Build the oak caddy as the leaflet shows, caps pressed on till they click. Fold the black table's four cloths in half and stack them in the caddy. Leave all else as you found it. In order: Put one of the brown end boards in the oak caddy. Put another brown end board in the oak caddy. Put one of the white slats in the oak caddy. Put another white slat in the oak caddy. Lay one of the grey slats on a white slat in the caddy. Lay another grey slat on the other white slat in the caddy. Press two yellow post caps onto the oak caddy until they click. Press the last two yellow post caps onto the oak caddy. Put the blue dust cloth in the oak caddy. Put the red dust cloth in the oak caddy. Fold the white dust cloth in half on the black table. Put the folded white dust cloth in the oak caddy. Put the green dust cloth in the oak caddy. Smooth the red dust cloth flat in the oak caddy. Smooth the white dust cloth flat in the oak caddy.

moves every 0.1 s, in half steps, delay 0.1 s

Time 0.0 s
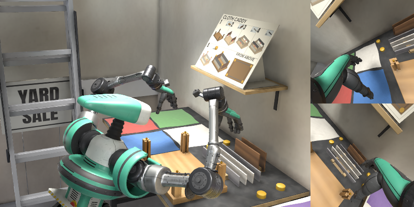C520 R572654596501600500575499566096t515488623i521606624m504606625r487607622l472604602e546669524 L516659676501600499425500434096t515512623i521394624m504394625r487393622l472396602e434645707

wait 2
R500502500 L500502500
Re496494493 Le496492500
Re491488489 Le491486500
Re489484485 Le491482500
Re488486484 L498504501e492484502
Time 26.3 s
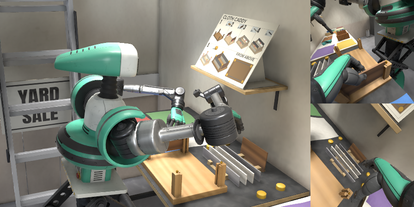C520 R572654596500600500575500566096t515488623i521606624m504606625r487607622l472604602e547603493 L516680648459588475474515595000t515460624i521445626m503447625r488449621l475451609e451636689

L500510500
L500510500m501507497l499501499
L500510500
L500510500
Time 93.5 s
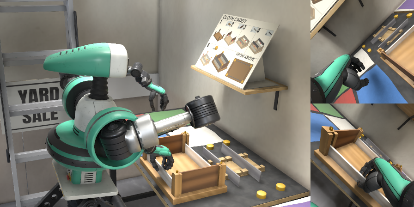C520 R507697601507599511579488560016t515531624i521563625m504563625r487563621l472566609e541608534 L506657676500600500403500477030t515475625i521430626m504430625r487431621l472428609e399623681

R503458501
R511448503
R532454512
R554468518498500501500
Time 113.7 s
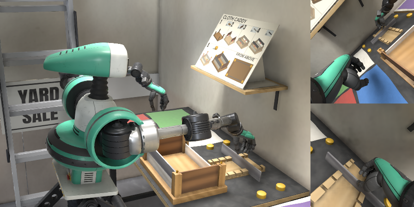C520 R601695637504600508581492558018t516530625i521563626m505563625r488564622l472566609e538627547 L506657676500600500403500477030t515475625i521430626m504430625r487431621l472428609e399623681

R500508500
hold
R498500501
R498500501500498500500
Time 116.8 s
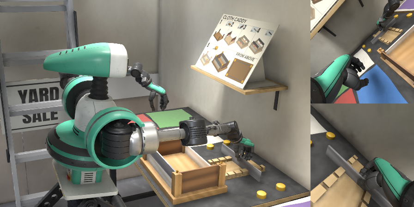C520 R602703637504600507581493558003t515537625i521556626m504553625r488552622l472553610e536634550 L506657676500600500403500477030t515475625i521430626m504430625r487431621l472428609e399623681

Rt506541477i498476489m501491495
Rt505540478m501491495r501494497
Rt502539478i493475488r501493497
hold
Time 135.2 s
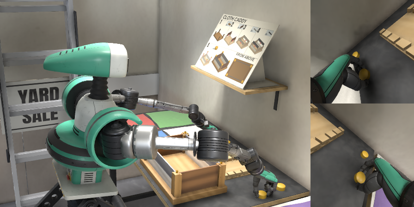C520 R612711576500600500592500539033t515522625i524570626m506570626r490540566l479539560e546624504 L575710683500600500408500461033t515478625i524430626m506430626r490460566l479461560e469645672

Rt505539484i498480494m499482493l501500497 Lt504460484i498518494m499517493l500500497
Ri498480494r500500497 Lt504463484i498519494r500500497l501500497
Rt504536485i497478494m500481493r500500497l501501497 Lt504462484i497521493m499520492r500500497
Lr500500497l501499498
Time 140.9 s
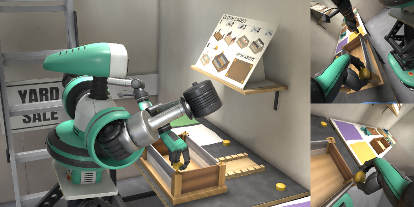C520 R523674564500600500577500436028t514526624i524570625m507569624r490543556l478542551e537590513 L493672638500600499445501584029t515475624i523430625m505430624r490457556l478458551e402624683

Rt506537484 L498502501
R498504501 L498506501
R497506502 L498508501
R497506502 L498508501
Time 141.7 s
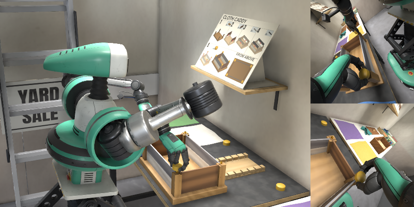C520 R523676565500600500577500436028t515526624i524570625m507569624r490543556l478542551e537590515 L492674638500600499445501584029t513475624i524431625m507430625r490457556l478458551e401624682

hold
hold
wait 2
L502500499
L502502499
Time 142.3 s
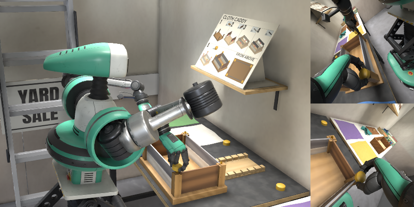C520 R523676565500600500577500436028t515526624i524570625m507569624r490543556l478542551e537591515 L492675638500600499445501584029t514475624i524431625m507430625r490457556l478458551e401624682

L500504500
hold
L499502498
L499502498t507462484
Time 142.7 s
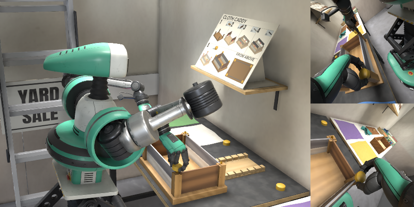C520 R523676565500600500577500436028t515526624i524570625m507569624r490543556l478542551e537591515 L492675638500600499445501584029t514475624i524431625m507430625r490457556l478458551e401624682

L500502500
L500504500
hold
L500504500
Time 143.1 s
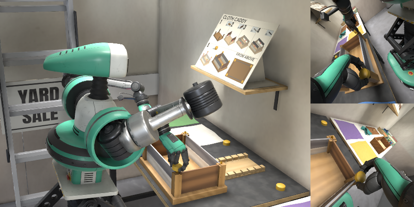C520 R523676565500600500577500436028t515526624i524570625m507569624r490543556l478542551e537591515 L492676638500600499445501583029t515475624i524430625m507430625r490457556l478458551e401624682

hold
L497502499
L497502499
L498504501
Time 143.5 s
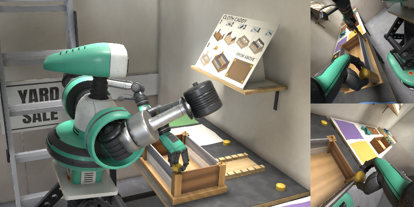C520 R523676565500600500577500436028t515526624i524570625m507569624r490543556l478542551e537591515 L493677638500600499445501584029t516475624i524430625m507430625r490457556l478458551e402624682

L498504501
hold
L497502499
hold
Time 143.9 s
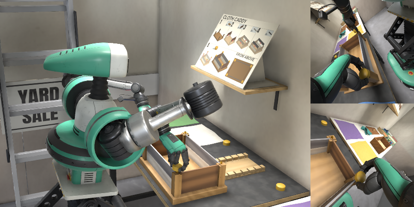C520 R523676565500600500577500436028t515526624i524570625m507569624r490543556l478542551e537591515 L493677638500600499445501584029t516475624i524430625m507430625r490457556l478458551e401624682

hold
hold
L500502500
hold
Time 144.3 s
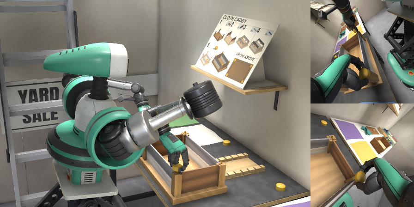C520 R523676565500600500577500436028t515526624i524570625m507569624r490543556l478542551e537591515 L492678638500600499445501584029t516475624i524430625m507430625r490457556l478458551e401624682

L498502501
L498504501
hold
L498506501
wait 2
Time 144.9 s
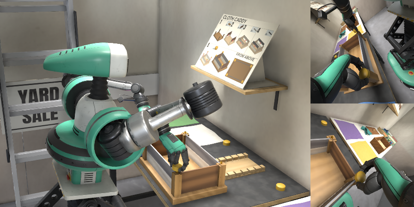C520 R523676565500600500577500436028t515526624i524570625m507569624r490543556l478542551e537591515 L492678638500600499445501584029t516475624i524430625m507430624r490457556l478458551e401624682

L498508501
hold
L498510501
hold
L498510501
L498510501
Rt506537484i497478492
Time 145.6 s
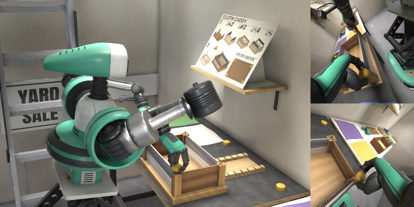C520 R523676565500600500577500436028t515526624i524570625m507569624r490543556l478542551e537591515 L493678638501600499445501584029t516475624i524431625m507430624r490457556l478458551e402624682

L498512501
hold
L498512501
L498514501501500502500
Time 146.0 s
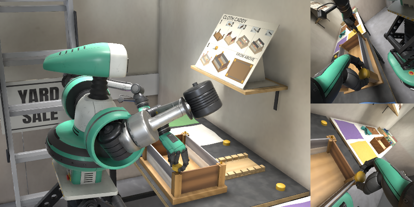C520 R522676565500600500577500436028t516526624i524569625m507569624r490543556l478542551e537591515 L493678638501600499445501584029t516475624i524431625m507430624r490457556l478458551e402624682

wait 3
Lt504461483m499517495
hold
hold
R500500500
R500502500
R500504500
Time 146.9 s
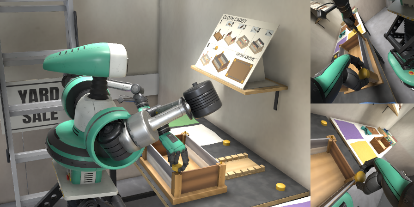C520 R522676565500600500577500436028t516526624i524569625m507569624r490543556l478542551e537591515 L493679638501600499445501584029t516475624i524431625m506431624r490457556l478458551e402624682

R500504500
hold
R501504502
hold
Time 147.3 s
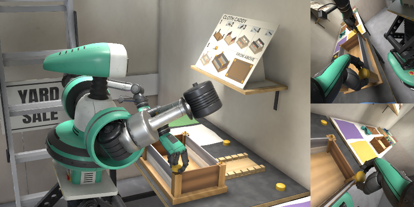C520 R522677564500600500577500436028t516526624i524569625m507569624r490543556l478542551e537591515 L493679638501600499445501584029t516475624i524431625m506431624r490457556l478458551e402624682

R501504502
hold
R501502502
R501504502 Lt503462483
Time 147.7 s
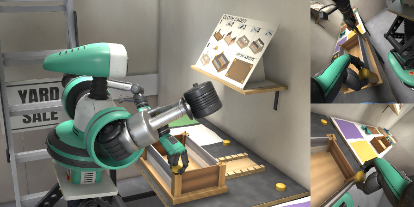C520 R522677564500600500577500436028t516526624i524569625m507569624r490543556l478542551e538591515 L493679638501600499445501584029t516475624i524431625m506431624r490457556l478458551e402624682

hold
R500502500
R500504500
R501504502t503537484m499484494
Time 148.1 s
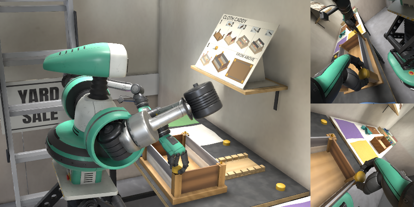C520 R522678564500600500577500436028t517526624i524570625m507569624r490543556l478542551e538592516 L493679638501600499445501584029t516475624i524431625m506431624r490457556l478458551e402624682

R501504502
hold
R500504500
hold
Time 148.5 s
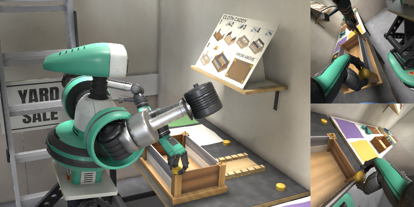C520 R522679565500600500577500436028t516526624i524570625m506569624r490543556l478542551e538592516 L493679638501600499445501584029t516475624i524431625m506431624r490457556l478458551e402624682

hold
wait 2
R500502500
hold
R500504500
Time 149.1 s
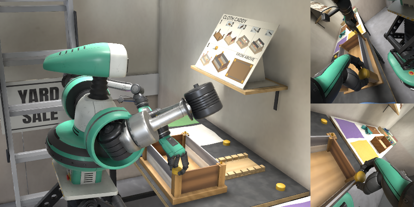C520 R522679564500600500577500436028t516526624i524570625m506569625r490543556l478542551e538592516 L493679638501600499445501584029t516475624i524431625m506431624r490457556l478458551e402624682

hold
R500504500500500500500
R500506500
R500508500
hold
R500508500
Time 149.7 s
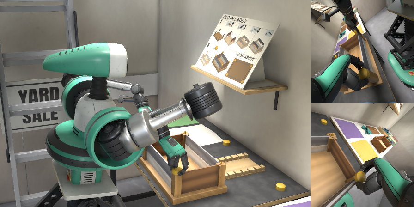C520 R522680565500600500577500436028t516526624i524570625m506569624r490543556l478542551e538592516 L492679638501600499445501584029t516475624i524431625m506430624r490457556l478458551e402624682

R500510500
R500512500
hold
R500512500
R500514500
R500516500
Ri497480494m499483493
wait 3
R500516500
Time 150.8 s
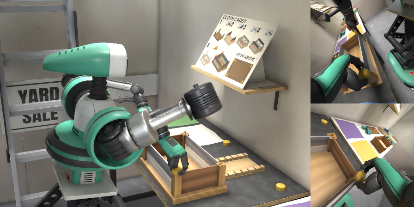C520 R522680565501600500577500436028t516526624i524570625m506569624r490543556l478542551e538592517 L492679638501600499445501583029t516475624i524431625m506430624r490457556l478458551e402624682

R500518500
hold
R500518500
R500518500
hold
R500520500
hold
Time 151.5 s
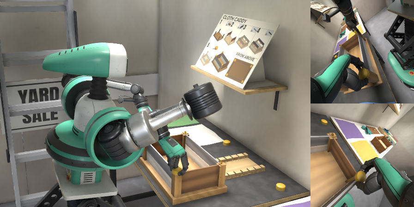C520 R522680565501600500577499436028t516527624i524570625m505569624r490543556l478542551e538593517 L492679638501600499445501583029t515475624i524431625m506430624r490457556l478458551e402624682

hold
R499516498
R499514498 L499508503
R500512500
R500508500 L500506500
R499506498 L500504500
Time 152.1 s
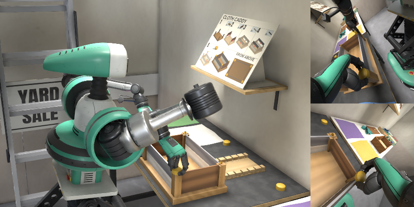C520 R522680565501600500577500436028t516527624i524570625m505569624r490543556l478542551e538593517 L492678638501600499445501583029t515475624i524431625m506430625r490457556l478458551e402624682

R500504500 L500502500
R500500500
R499498498 L498500501
Lt502462484
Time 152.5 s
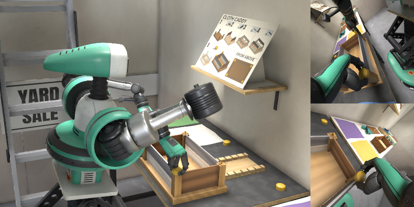C520 R522680565500600500577500436028t516526624i524570625m505569624r490543556l478542551e538593517 L492678638500600500445500584029t516475624i524431625m506430625r490457556l478458551e402624682

hold
hold
R500498500 L500498500
R500496500 L500496500
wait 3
R499498498 L499498498
hold
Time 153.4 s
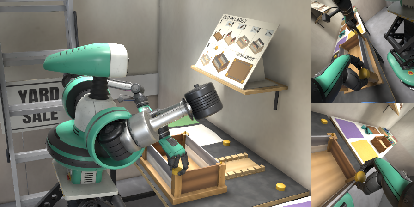C520 R522680565500600500577500436028t516526624i524570625m505569624r490543556l478542551e538592516 L492678638500600500445500583029t515474624i524431625m506430625r490457556l478458551e401624682

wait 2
Rt502523492i498488497m500489496 L500498500t502476492i498514496m500512496
Rt500504499i500498499m500498499 Lt500496499i500502499m500502499
Rt500499500i500501500m500501500 Lt500501500i500499500m500499500
Rt500499500i500501500m500502500 Lt500501500i500498500m500498500
R498500501t500499500i500502500m500502500 Lt500501500i499498500m500498500
Rt500499500i500502500m500502500 Lt500502500i500498500m500498500
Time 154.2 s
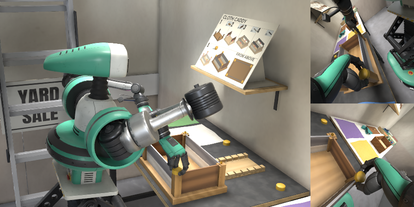C520 R522680565500600500577500436032t516524624i524572625m506571625r490543556l478542551e538592516 L492678638500600500445500583033t515477624i524429625m506428625r490457556l478458551e402624682

Rt500491500i500507500m500508500r500499502l500499502 Lt500508500i500493500m500493500r500502502l500501502
Rt500487500i499513500m500512500r500499504l500499503 Lt500512500i500489500m500488500r500501504l500501503
Rt499489500i499510500r501497505l501498506 Li500491500m500491500r500503505l501502506
Rt499495500i500503500m501504500r500499506 Lt500505500i500496500m500497500r500501506l500501504
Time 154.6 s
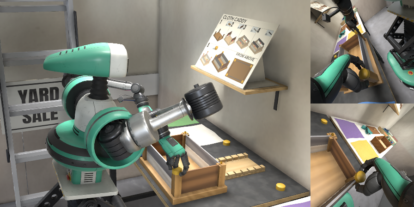C520 R522680565500600500577500436048t516516624i524579625m506579625r490542558l478541553e538592516 L492678638500600500445500584048t515484624i524422625m506421625r490458558l478459552e402624683

Ri500498500r500500504l500500503 Lr500500504l500500503
Ri500498500r500501503l500500502 Lr500500504l500500502
Rr500500502l500500502
Rr500500502
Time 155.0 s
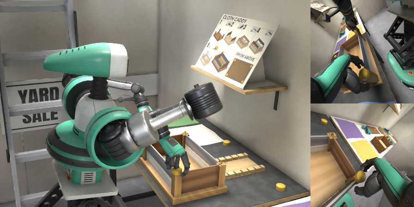C520 R522680565500600500577500436056t515511624i524582625m506583625r490541564l478540557e538592516 L492678638500600500445500584057t515489624i524417625m506417625r490459564l478460557e402624683

R500496500 L500496500r500500501l501500501
R502484499r500500501 L500484500
R502472499 L501468502
R500458500 L504454503500498500500l500501501
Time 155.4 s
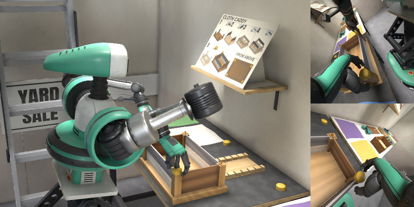C520 R522678565500600500577500436056t515511624i524582625m507583625r490541565l478540559e538592516 L492676638500600500445500584056t515489624i524417625m506417625r490460566l479460558e402624682

R509456500500496500500 L515452506500492500500
R532466500500488500500 L533468514500482500500
R553482500500480500500 L547488519500474500500
R563494502500476500500 L553498521500470500500
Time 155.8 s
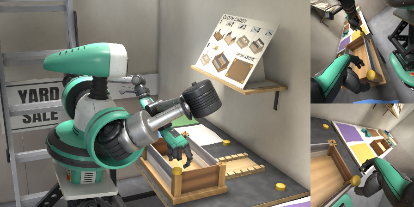C520 R525670565500600500579500439056t515511624i524582625m507583625r490541566l478540559e536589510 L496668640500600500439500580056t515489624i524417625m506418625r490460566l479461559e404624683

R565500502500476500500 L550500520500470500500
R565500502499476498500 L550500520500472500500
R564500501499474498500 L548502521502472499500
R564502501500474500500e495508462 L548502521502470499500
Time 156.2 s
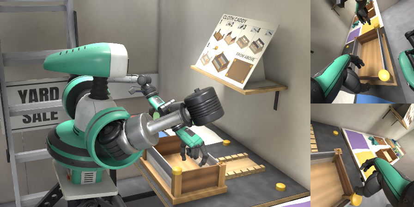C520 R539669565500600500589500454056t515511624i524582625m507583625r490541566l478540559e537592500 L507667645500600499423500564056t515489624i524417625m506418625r490460566l479461559e411626685

R564502501502476499500 L550500520502470499500
R565502502502476499500 L550500520502472499500
R564502503500476500500 L550500520502472499500
R563502502499474498500 L550500520500470500500
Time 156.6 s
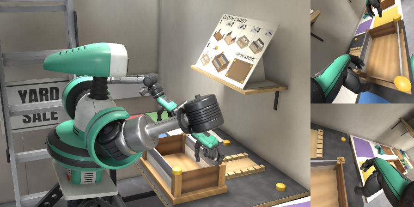C520 R554670566499600500596500472056t515511624i524582625m507583625r490541566l478540559e536594492 L518668649500600500411500546056t515489624i524417625m506418625r490460566l479461559e418629687

R563502502501474497500 L550502520500470500500
R564502501502476499500 L548502521502472499500
R565502502502476499500 L548500521502472499500e541502500
R564502503500476500500 L550500520502472499500e541500500
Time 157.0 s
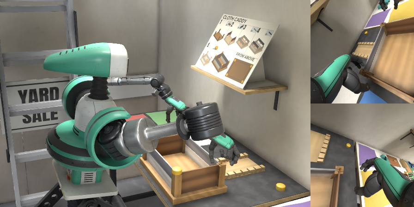C520 R568670567500600500600500491056t515511624i524582625m507583625r490541566l478540559e535598487 L529668654500600499403500525056t515489624i524417625m506418625r490460566l479461559e427631687

R563502502500476500500e500508491 L550500520502470499500
R563504502502476499500e500508491 L551504522502470499500
R564506503502478499500e505516497 L554504523502472499500
R564512503500480500500e511530499 L559510524502472499500
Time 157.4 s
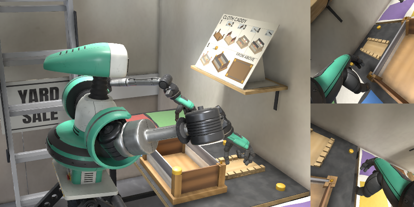C520 R582671567500600500600500510056t515511624i524582625m507583625r490541566l478540559e535600485 L540668659500600500400500503056t515489624i524417625m506418625r490460566l479461559e437632687

R562516504500482500500e512532500 L562514525502472499500
R561520503502484499500e512524509 L565520526502476499500
R560524505502486499500 L565524526502480499500
R557526507502486499500 L563528527502482499500
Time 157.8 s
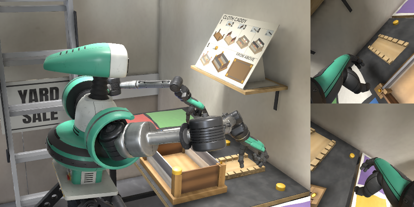C520 R596674568499600500597501524056t515511624i524582625m507583625r490541566l478540559e538606486 L554671664499600500402499482056t515489624i524417625m506418625r490460566l479461559e449633684

R556528505499486498500 L562534525502482499500
R556528505499488498500 L562534525502484499500
R556528505502490499500 L562532525502486499500
R554532506502490499500 L562534525501488497500
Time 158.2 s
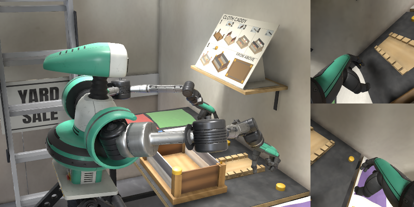C520 R609680570500600499594500533056t515511624i524582625m507583625r490541566l478540559e541610491 L568678670499600500405499469056t515489624i524417625m506418625r490460566l479461559e462636679

R551536508502492499500 L559538524501490497500
R547540510 L556544522502492499500
R543540511500498500500 L550544520
R534538511499498498500 L541542516502498499500
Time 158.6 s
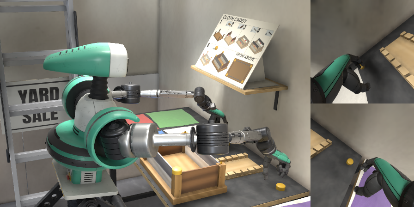C520 R620688572500600500592500539056t515511624i524582625m507583625r490541566l478540559e544616499 L581686675499600500408499462056t515489624i524417625m506418625r490460566l479461559e474639671

R524530510 L532534512
R516518505 L521522509
R508510502 L512512505
R503504501 L504504503
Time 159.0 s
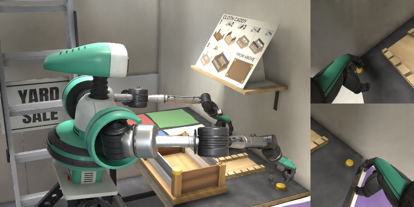C520 R626695573500600500592500540056t515511624i524582625m507583625r490541566l478540559e546622506 L589694678499600500408499461056t515489624i524417625m506418625r490460566l479461559e482641663

hold
hold
hold
B501501500
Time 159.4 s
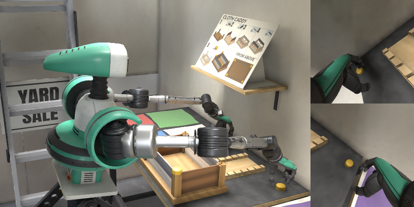C520 R627696574500600500592500539056t515511624i524582625m507583625r490541566l478540559e546623507 L589695679500600500408500461056t515489624i524417625m506418625r490460566l479461559e482641662

B507505500
B515512500
B522518500
B526521500
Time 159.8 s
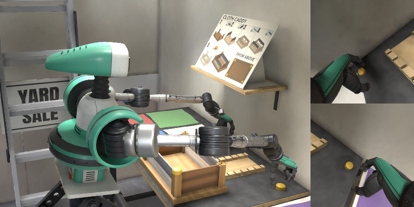C520 R629695577501600500592499539056t515511624i524582625m507583625r490541566l478540559e548623510 L591694682500600501408500461056t515489624i524417625m506418625r490460566l479461559e484641665

B526520500
B522517500
B515512500
B507505500
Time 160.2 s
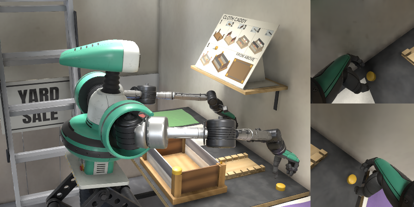C520 R636696591500600500592500539056t515511624i524582625m507583625r490541566l478540559e554623523 L599695696499600500408500461056t515489624i524417625m506418625r490460566l479461559e491641677

hold
hold
hold
hold
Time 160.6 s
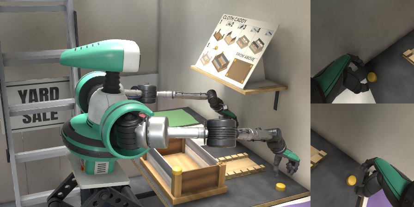C520 R636696590500600500592500539056t515511624i524582625m507583625r490541566l478540559e555623524 L599694695500600500408500461056t515489624i524417625m506418625r490460566l479461559e492641679

hold
hold
hold
L499498498
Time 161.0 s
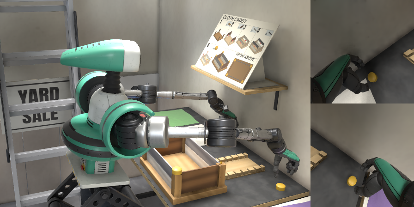C520 R636696591500600500592500539056t515511624i524582625m507583625r490541566l478540559e555623524 L599695696500600500408500461056t515489624i524417625m506418625r490460566l479461559e492641679

hold
hold
R500504500 L500504500
R500510500 L500508500
